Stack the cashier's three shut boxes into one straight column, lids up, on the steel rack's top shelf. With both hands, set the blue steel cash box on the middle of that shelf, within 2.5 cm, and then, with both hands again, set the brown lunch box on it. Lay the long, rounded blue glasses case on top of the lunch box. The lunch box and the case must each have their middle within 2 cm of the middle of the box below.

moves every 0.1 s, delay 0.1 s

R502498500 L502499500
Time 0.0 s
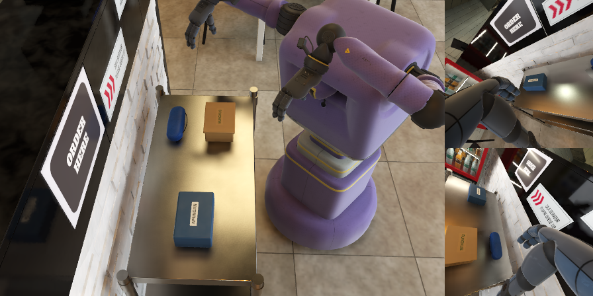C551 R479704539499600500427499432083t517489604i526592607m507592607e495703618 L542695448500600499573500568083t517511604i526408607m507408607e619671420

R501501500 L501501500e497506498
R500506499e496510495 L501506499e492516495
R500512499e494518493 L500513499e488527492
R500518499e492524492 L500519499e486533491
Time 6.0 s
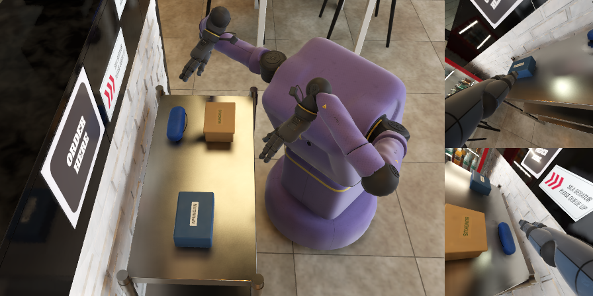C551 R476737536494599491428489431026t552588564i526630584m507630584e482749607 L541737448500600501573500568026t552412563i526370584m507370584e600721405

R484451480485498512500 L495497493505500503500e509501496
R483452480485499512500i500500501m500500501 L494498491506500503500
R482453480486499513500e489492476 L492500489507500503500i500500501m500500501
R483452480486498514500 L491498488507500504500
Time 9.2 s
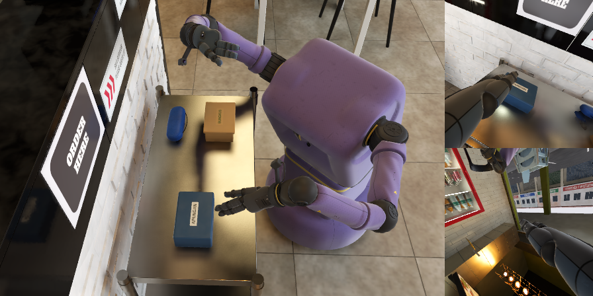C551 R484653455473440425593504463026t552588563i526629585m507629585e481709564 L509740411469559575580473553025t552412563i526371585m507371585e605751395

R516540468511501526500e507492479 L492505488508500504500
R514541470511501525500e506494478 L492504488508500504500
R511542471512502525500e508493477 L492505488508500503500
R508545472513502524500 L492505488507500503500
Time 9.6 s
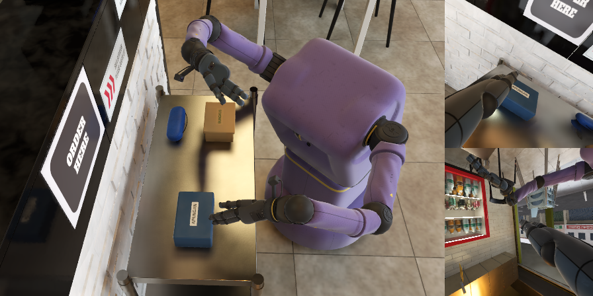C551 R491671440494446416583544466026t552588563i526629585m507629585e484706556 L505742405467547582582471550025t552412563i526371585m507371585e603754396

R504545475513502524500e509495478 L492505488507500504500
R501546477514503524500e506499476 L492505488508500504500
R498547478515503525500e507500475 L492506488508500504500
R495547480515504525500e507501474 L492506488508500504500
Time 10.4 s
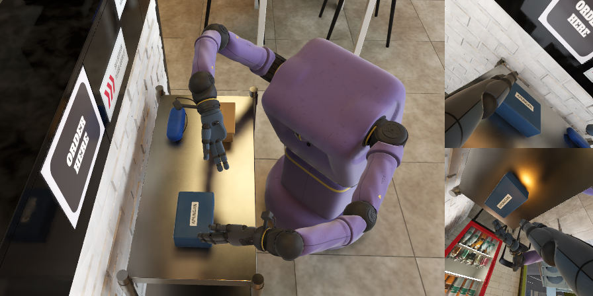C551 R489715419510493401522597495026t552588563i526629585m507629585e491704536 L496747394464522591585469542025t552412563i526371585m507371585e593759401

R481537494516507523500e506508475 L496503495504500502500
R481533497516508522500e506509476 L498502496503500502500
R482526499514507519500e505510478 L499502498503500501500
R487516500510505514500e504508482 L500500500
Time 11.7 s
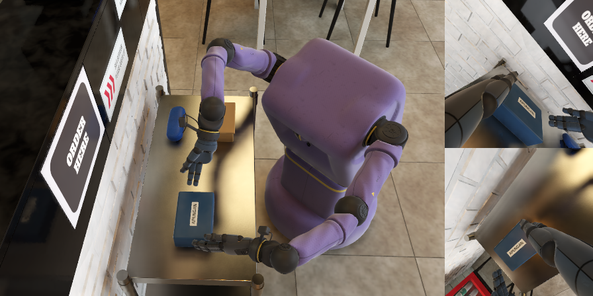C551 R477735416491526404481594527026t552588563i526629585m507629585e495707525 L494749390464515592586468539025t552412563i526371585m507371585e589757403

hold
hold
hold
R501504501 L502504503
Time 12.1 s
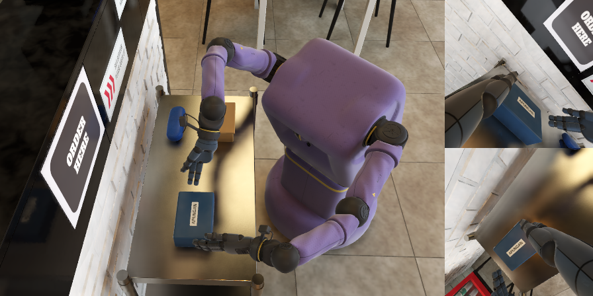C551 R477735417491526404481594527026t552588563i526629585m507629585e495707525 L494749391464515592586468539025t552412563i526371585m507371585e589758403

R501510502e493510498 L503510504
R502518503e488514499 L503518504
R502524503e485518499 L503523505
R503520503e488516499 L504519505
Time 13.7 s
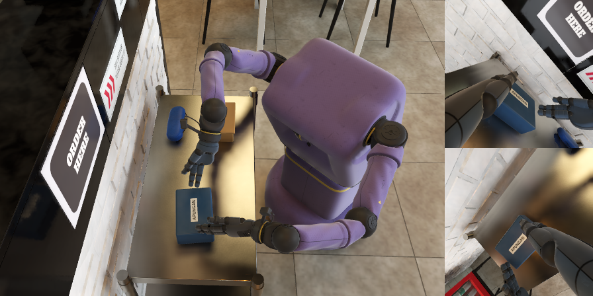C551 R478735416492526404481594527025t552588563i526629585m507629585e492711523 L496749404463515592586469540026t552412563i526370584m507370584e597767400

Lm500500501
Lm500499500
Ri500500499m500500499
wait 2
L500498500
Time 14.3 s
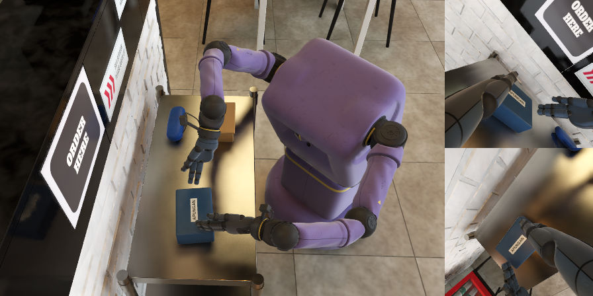C551 R478734417492526404481594527026t552588563i526630585m507630585e492710525 L496748405463515592586469540026t551412563i526370585m507370585e597767400

hold
L500498501
hold
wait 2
R501499505500498500500 L499497494501499498500
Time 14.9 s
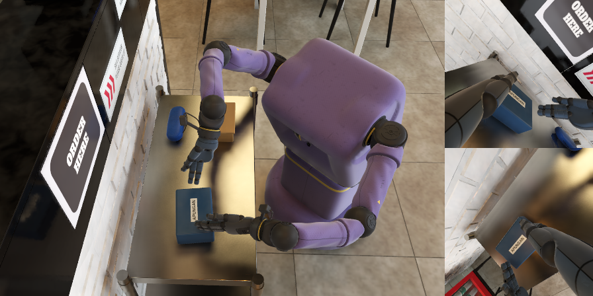C551 R478734417492526404481594527026t552588563i526630585m507630585e492710525 L495748405463514592586469539026t551412563i526370585m507370585e596767400

R501500509499495500500 L498496486502498495500
R500504512499493500500 L497499481502498493500
R501512512500493500500 L497505480503499493500
R501520507500495500500 L499515487503501496500
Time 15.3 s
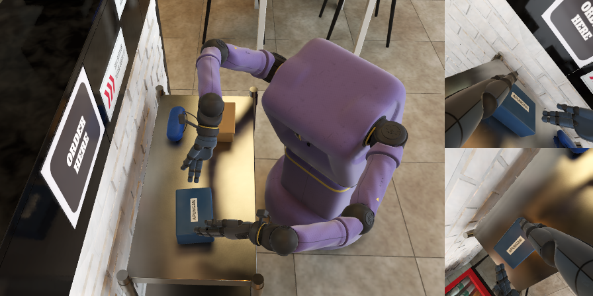C551 R478735420498525403479595525026t552588563i526630585m507630585e489711529 L494748399462515591583462541026t552412563i526370585m507370585e593762401

R501524502 L502523495502503498500
R501520500 L503522499501503500500
R501514500 L502513502501502501500
R502505495 L502505507501503500500
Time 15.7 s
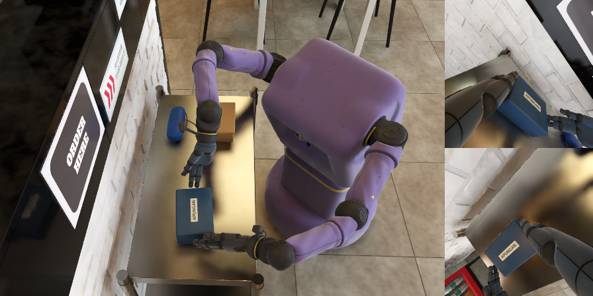C551 R478745421502525403478595524026t552588563i526630585m507630585e485714531 L494756395466513593583458537026t552412563i526370585m507370585e590762403

R502500489 L503500512502504500500
R503497486 L504497513502504500500
R503497488i500498502m500498502 L504497510502504500500
R503497492i500498502m500498502 L502497508i500501501m500501501
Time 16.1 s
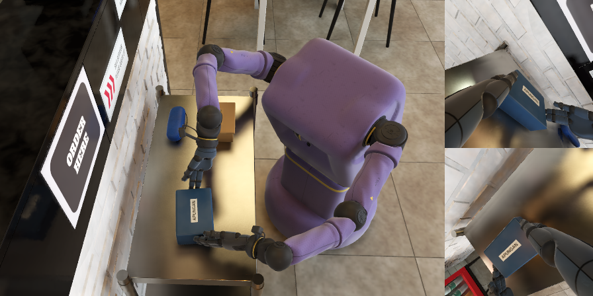C551 R478746417502526403478594525028t552588563i526631583m507631583e487715527 L494757398470511595585457532027t552412563i526369583m507369583e590764403

L501498507i500503503m500503503
Li500504505m500504505
Ri500497504m500497504 Li500504505m500504505
R502497497i500496505m500496505 L501498507i500503504m500503504
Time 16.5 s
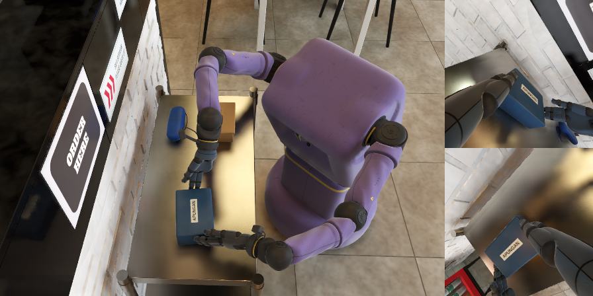C551 R478746416501528404478594527030t552588563i526633579m507633579e488716525 L495757398471510595585457531029t551412563i526367581m507367581e590764403

R502497493i500496506m500496506 L501498510i500504505m500504505
R503498490i500495507m500495507 L500498514e499501501
R503498491i500493509m500493509 L500497513i500507508m500507508
R502497493i500491512m500491512 L499495511i500508510m500508510
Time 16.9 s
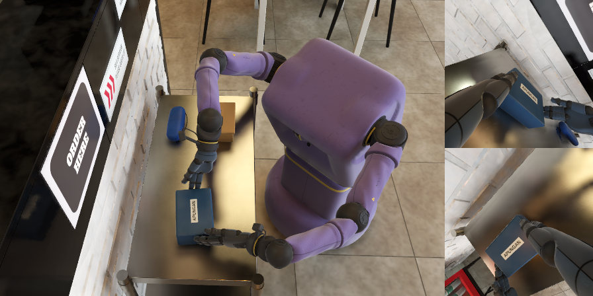C551 R478746414501529404478594528032t552588563i526636576m507636576e488716524 L495757400469511595584457532030t551412563i526366578m507366578e591765403

R502492494i500490513m500490513 L499490511i500509512m500509512
R503485496i500488515m500488515 L499483514i500509512m500509512
R504474502i500487515m500487515 L500474519i500510513m500510513
R504468507i500487515m500487516 L501468525i500511513m500511513
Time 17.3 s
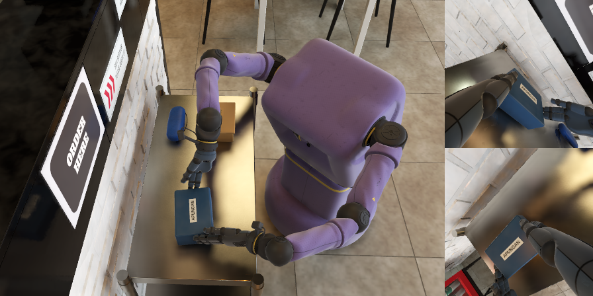C551 R478743414501530405478593529031t552588563i526634578m507634578e489716523 L494754399468511594583456533030t551412563i526366579m507366579e592764402

R504472508i500486516m500486516 L500473527i500511513m500511513
R504482505i500486516m500486516e499496506 L499482525
R504489500i500486515m500486515 L499490520i500512514m500512514
Ri500486515m500486515 L500493517i500513514m500513514
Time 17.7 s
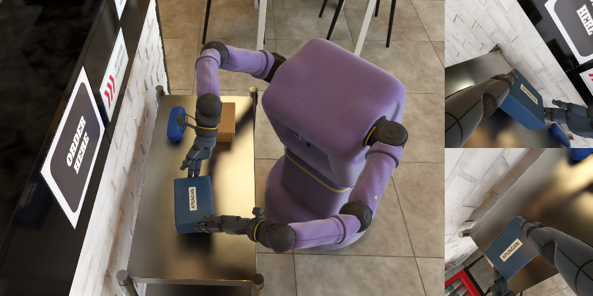C551 R478735420500530405478593529029t552588563i526632581m507633581e489711527 L494746404467511594583456534029t551412563i526367580m507367580e592761401

R504495494i500485515m500485515 Li500514515m500514515
Ri500485515m500485515 Li500514515m500514515
R504494494i500484516m500484516 L500495517
R505494501494499500500 L499495523502508502500i500514514m500514514
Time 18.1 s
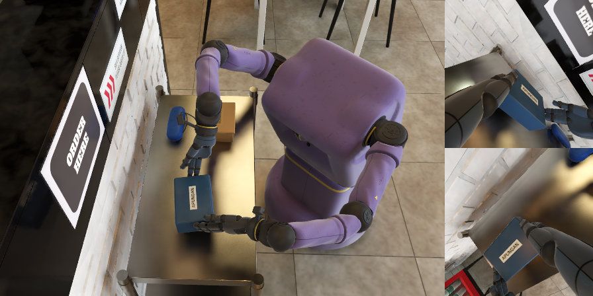C551 R478735420500531405478593530027t552588563i526631583m507631583e490711528 L494746404467512594583456535028t551412563i526368581m507368581e593761401

R505495511494500500500m500484515 L498495531502509501500i500515515m500515515
R505495527493502500500i500485515 L497494545502511500500
R505495540493503501500 L496493557502512499500i500514514m500514514
R506495546493504501500i500485514m500485514e481505545 L495493564502512499500i500514514m500514514e486503508
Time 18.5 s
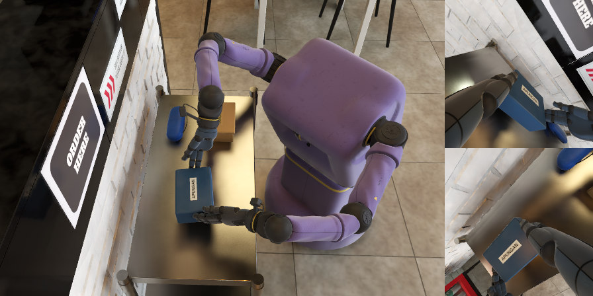C551 R478735433496531405479593531026t552588563i526630585m507630585e486707541 L494745415471512595583455531027t551412563i526369583m507369583e592763402

R506495546494504501500i500485514m500485514e477517542 L495493566501512498500m500515514
R505497545494504501500e477524538 L495495567502512498500i500515514m500515514
R504498544494504502500e479527536 L495496566502511498500m500515514
R504506534494503502500e482528528 L497505556502511497500i500515514m500515514
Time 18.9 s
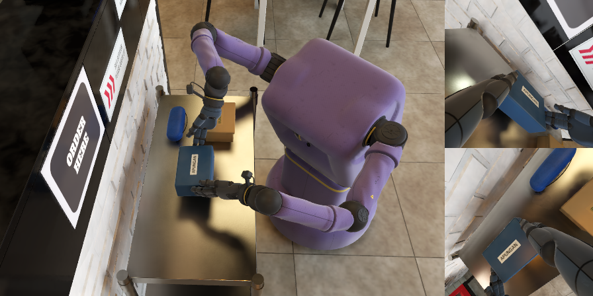C551 R479736453488531406480592533026t552588563i526629585m507629585e480711555 L492745434477514596583451527026t551412563i526370584m507370584e591763403

R503514521493502501500i500486513e487524519 L499513544502510498500i500515514m500515514
R503519506493500501500m500486513 L500519530502508498500
R503517497 L501518521i500515515m500515515
R503511493 L503512517
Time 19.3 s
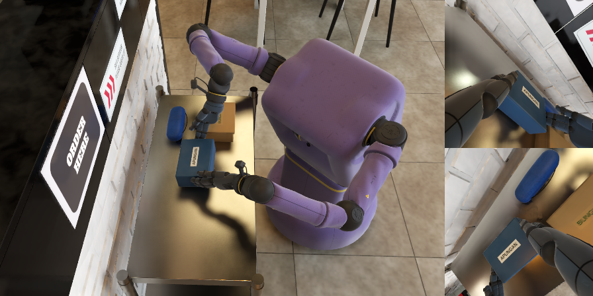C551 R480744463484531406480592533026t552588563i526629585m507629585e475720565 L491752444481517597581448525025t551412563i526371585m507371585e588765404

R503504493 L504508516i500514514m500514514
R502500492 L504502516i500515514m500515514
Li500516515m500514513
Ri500487513 Lm500516515
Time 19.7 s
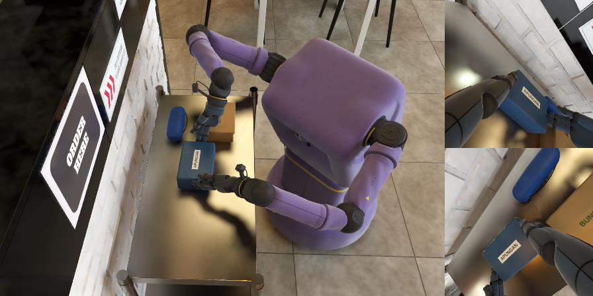C551 R480747464484531406480592534025t552588563i526629585m507629585e474721566 L491756444480517597582448526025t551412563i526371586m507371586e589768404

Rm500487513 Li500515514m500515514
R502497493 L503498515m500514512
R502497498i500487512m500487512 L503498508m500513512
R502496505i500487512m500486513 L503497499i500515513
R503495510 L503496494i500513511m500511509
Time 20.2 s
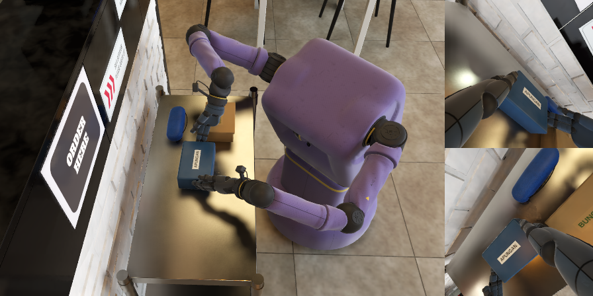C551 R480747465484530406479592533023t552588563i526627588m507627588e474722566 L491756443481516597582448524022t551412563i526374589m507374589e589769404

R503492512494499500500i500489509 L502493492m500508506
R500484509495499497500 L501483495502504499500i500507505m500504503
R497475505496499493500i500496503m500496503 L501474500501502498500m500500499
R495467510495499489500i500504497m500499501e503498512 L503466510501501497500i500501501m500497497
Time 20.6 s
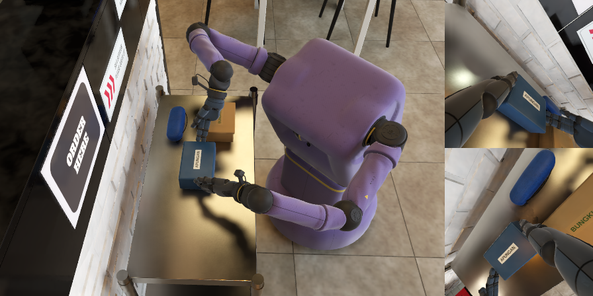C551 R480743469486526404482594528013t551588563i526617597m507617597e474723572 L491752439486515598582447520013t552412563i526383596m507383596e587767405

R496464519495500485500i500509493m500504496e503501519 L506463520501500496500t500500501i500493494m500495496
R499471532495500483500t500500501i500510491m500509492e500513526 L510469533500499496500i500491492m500492494
R503483542495499483500i500508492m500508492e499524531 L513480541500499495500t499500500i500491492m500491491
R504492548495499482500i500506493m500506494 L515487546500499495500i500493493m500493493
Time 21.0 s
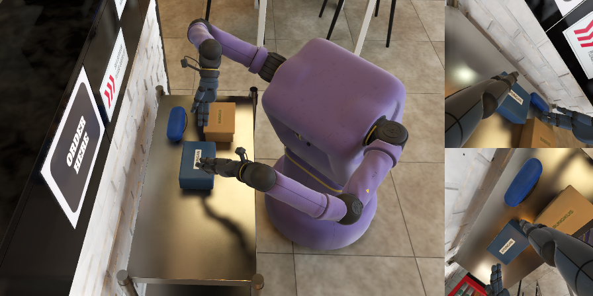C551 R479731479492522403504598522021t552588564i526624591m507624591e475725580 L494739450486515598579442521021t552412564i526376591m507376591e586758406

R504496549496499481500i500505494m500505494 L516490548500499495500i500496495
R505500548496499482500i500503496m500503496 L516494548500499495500t500500501e497491502
R506504547496499483500 L516498548500500496500t501500500e496491503
R507508547496499484500 L516502547500500496500t499500500i500499499m500499499
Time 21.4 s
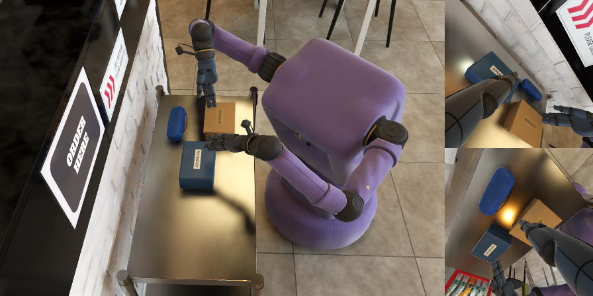C551 R481730500498516401530594515026t552588564i526629585m507629585e478737598 L501736470485517597574436522026t551412564i526370585m507370585e585754406

R508511546496499485500 L516505546500499496500t499500500
R508511538497499488500 L514506540500499497500
R506509528498499491500 L511505530500500497500
R504505515 L507503516t501500500
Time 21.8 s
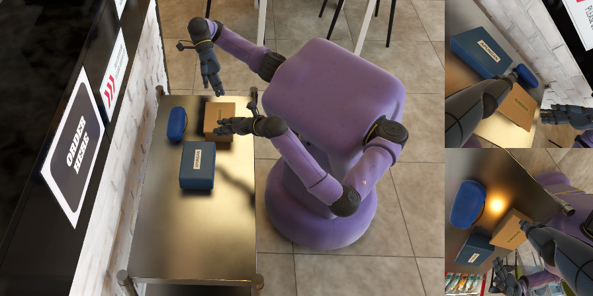C551 R483735518502511401548587511026t552588564i526630584m507630584e488749615 L507739488485518597570432523027t550412564i526370584m507370584e583751408

R502501505500500499500 L504500506
Lt499499500
R501498500 Lt499500500
Lt500500499
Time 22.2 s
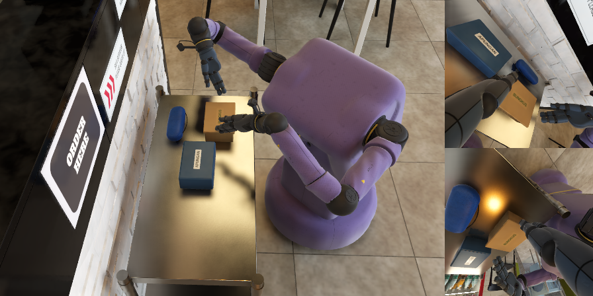C551 R484736520502511401550586510026t552588564i526630584m507630584e490752618 L508740491486518597569431523027t552412564i526370584m507370584e582751409

hold
Lt499499500
R501498499 L502498499t497499500
Lt498499500
R502498499
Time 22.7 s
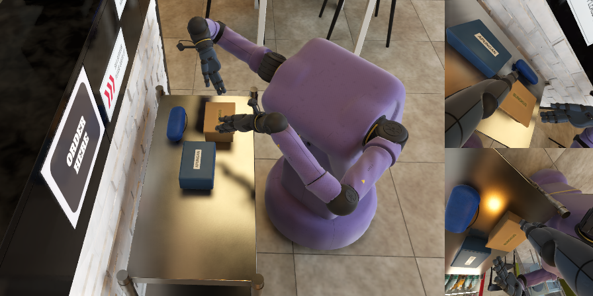C551 R484736520502511401550586510026t552588564i526630584m507630584e490752618 L508740491486518597569431523027t551412563i526370584m507370584e582751409

L501499500
hold
R501501500 L501502500
R501506500 L502506500
R501514499 L501514499
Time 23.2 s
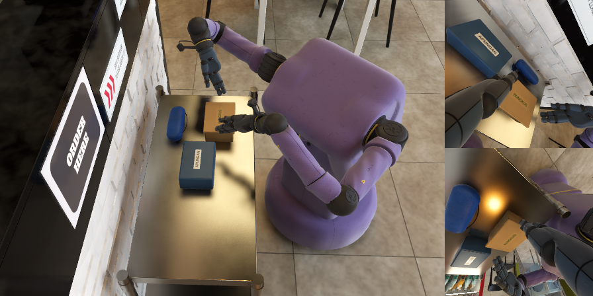C551 R484737520502511401550586510026t552588564i526630584m507630584e490752618 L508741491486518597569431523027t552412563i526370584m507370584e582751409

R501523498 L500523499
R500525498 L500526500
R500519499 L501520500
R501511497 L502512503
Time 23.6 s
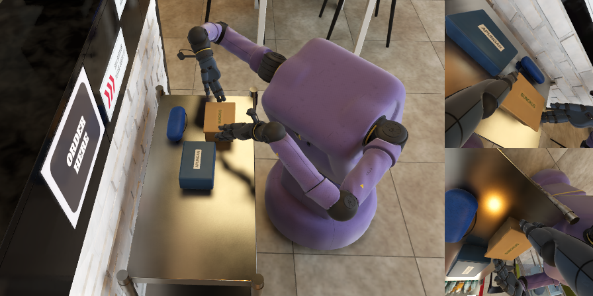C551 R483746519502510401550586510026t552588564i526630584m507630584e493754620 L508750490486518597569431523027t552412563i526370584m507370584e583757408

R501503491 L502504510
R500498486 L503499515
R499496486 L503497514e495494504
R500494490 L503494511
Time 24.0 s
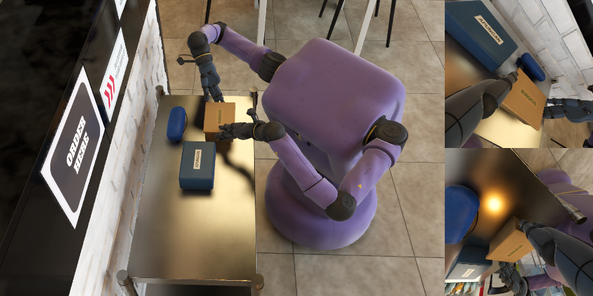C551 R483748515503511401550586511028t552588564i526631583m507631583e492754619 L508752494485518597569431523028t552412563i526368582m507368582e582759409

R501489493i500498502m500498502 L502490509i500501501m500501501
R501481495i500496505m500496505 L502482506i500502503m500502503
R501472496i500495507m500495507 L503472504i500503504m500503504
R500466496i500494508m500494508 L503465503i500504505m500504506
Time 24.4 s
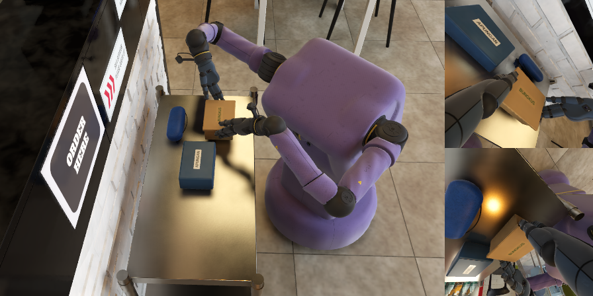C551 R482742514503513401550586513030t552588564i526634579m507634579e488750615 L508746495484520597568431525031t552412563i526366578m507366578e580753410

R500464494i500494509m500494509 L501463501i500505507m500505507
R500467493i500493509m500493509 L501468500
R500475493i500494508m500494508 L501477501i500506508m500507508
R500484494i500495507m500495507 L502485503i500508509m500508509
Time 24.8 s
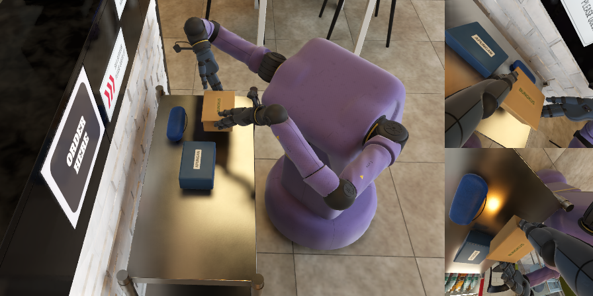C551 R482731513504513401550586513029t552588564i526632581m507632581e484746611 L507735494484520597568431526030t552412563i526366579m507366579e580747411

Li500508510m500508510
Ri500494507m500494507 Li500508509m500508509
R501496497 L503497506i500508509m500508509
Li500508509m500508509
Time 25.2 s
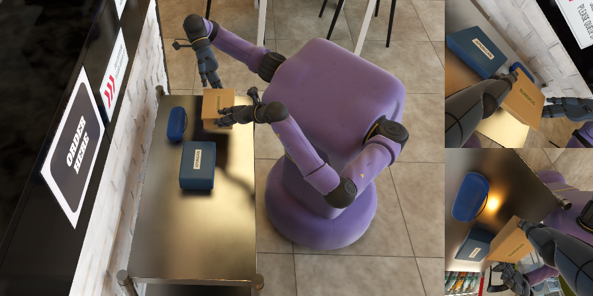C551 R482729512504513401550586514029t552588564i526632581m507632581e483745609 L507733493483520597568432526029t552412563i526368581m507368581e579745411

Ri500492509m500492509 Li500509510m500509510
Ri500491510m500491510 Li500509510m500509510
R500496495i500491510m500491510 L503497505
R498496488i500491510m500491510 L501498500i500510511m500510511
R495497479e495492489 L497498491
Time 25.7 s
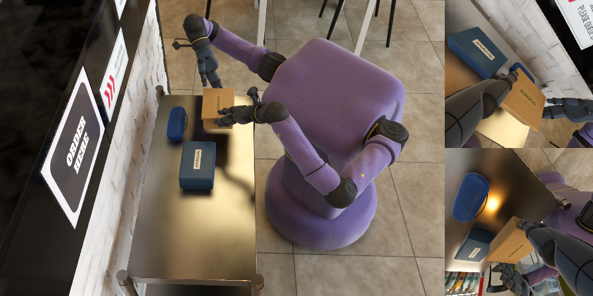C551 R482729512504514401550586514028t552588564i526631583m507631583e483745609 L507733492483520596568432527027t552412563i526369582m507369582e580745411

R490497465497503500500i500491510m500491510e489487480 L492498477i500510511m500510511
R486496454496504500500e485485471 L489498465503505501500i500510511m500510511
R484497447496505500500i500490511m500490511e484484465 L486499458503506501500i500511511m500511511
R484497446 L485499458503506500500i500511511m500511511
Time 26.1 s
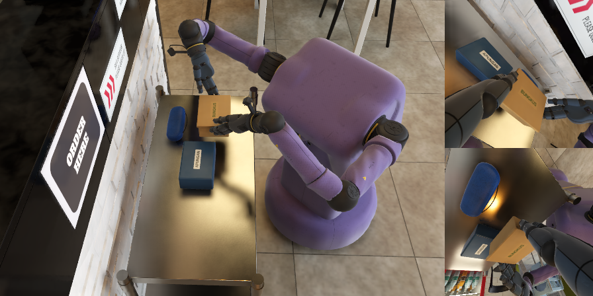C551 R477729501504514401550585514028t552588564i526631583m507631583e479739600 L502733480483521596568432526026t552412563i526370584m507370584e582747409

R484497446496504500500 L486497459
R483497446495505500500 L486498459503506501500i500511511m500511511
R483497448i500490510m500490510 L486499461503506501500
R485498453496505501500 L488501466503506501500i500510511m500510511
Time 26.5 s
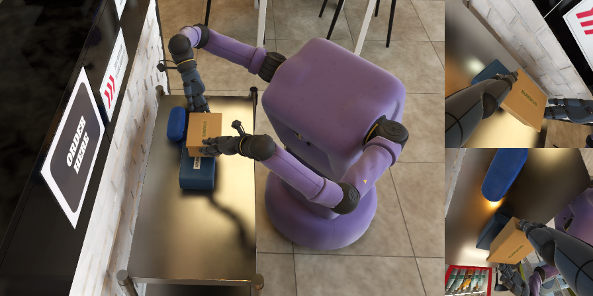C551 R469729478501514401551585513027t552588564i526630584m507630584e472733580 L493733456486521597569432524025t552412563i526371585m507371585e581748410

R491504466 L493504481
R496508480 L498509496i500509509m500509509
R498507490 L502509506i500508508m500508508
R500504494495503500500 L503505509503505500500
